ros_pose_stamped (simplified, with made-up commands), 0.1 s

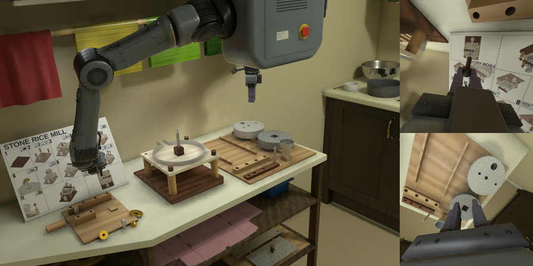R 385 -266 242, 0 1 -100, 67 -75 -1, 28. L 424 503 134, 67 -46 -59, 46 88 -16, 18. Base. Camera -901 904 776, 77 -51 -37, -58 -82 -6
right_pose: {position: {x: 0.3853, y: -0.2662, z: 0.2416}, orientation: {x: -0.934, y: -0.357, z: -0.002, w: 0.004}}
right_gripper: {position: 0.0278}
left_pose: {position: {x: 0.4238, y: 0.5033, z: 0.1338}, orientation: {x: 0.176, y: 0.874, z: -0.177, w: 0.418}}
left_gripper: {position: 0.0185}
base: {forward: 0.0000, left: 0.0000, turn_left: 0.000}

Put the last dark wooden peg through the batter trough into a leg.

right_pose: {position: {x: 0.3853, y: -0.2664, z: 0.2417}, orientation: {x: -0.934, y: -0.357, z: -0.002, w: 0.004}}
left_pose: {position: {x: 0.4166, y: 0.4525, z: 0.1545}, orientation: {x: 0.238, y: 0.811, z: -0.238, w: 0.478}}
left_gripper: {position: 0.0004}
base: {forward: 0.0000, left: -0.0001, turn_left: 0.000}
